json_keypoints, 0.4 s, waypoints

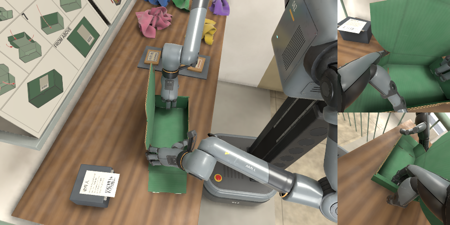R 461 -7 51, 1 -32 -95, 2 95 -32, 35, tips 16 21 123, 26 73 125, 6 71 125, -13 40 63. L 449 211 49, -1 -73 -69, -94 -22 25, 96, tips 17 37 106, 32 -130 107, 6 -131 107, -20 -130 104. Base. Camera 425 581 808, 5 -56 -83, -99 -11 2
{"right": {"points": [460.6, 31.6, 164.6, 460.9, -32.9, 59.8, 462.0, 19.0, 42.2], "thumb": [16.3, 20.9, 123.4], "index": [25.9, 72.9, 124.6], "middle": [5.6, 71.5, 124.6], "ring": [-13.1, 39.6, 63.3]}, "left": {"points": [450.8, 298.5, 131.3, 394.3, 198.4, 63.8, 503.6, 223.8, 34.4], "thumb": [17.4, 37.3, 106.0], "index": [31.8, -129.9, 106.5], "middle": [5.6, -131.3, 107.2], "ring": [-20.5, -130.4, 103.7]}, "base": [0.0, 0.0, 0.000]}

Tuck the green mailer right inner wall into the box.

{"right": {"points": [463.6, 8.4, 168.8, 459.5, -42.0, 56.6, 460.6, 12.1, 45.8], "thumb": [16.4, 20.7, 123.4], "index": [25.8, 73.0, 124.6], "middle": [5.6, 72.7, 124.6], "ring": [-13.1, 41.6, 73.6]}, "left": {"points": [450.4, 298.6, 122.6, 394.8, 199.2, 53.5, 504.7, 224.2, 26.4], "thumb": [7.4, 30.2, 110.0], "index": [31.8, -128.1, 107.9], "middle": [5.6, -130.9, 107.4], "ring": [-20.5, -130.8, 103.2]}, "base": [0.0, 0.0, -0.001]}
